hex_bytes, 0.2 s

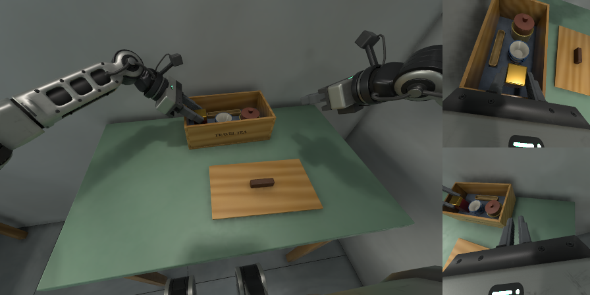R 227 259 394, -39 64 66, 86 0 51, 10. L -69 327 421, 70 71 11, 16 0 -99, 40. Base. Head -9 49. Camera 417, 0 75 66, 100 0 0

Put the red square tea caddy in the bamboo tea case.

800800800800800800E8B7D5802827800800800B60800800800800800
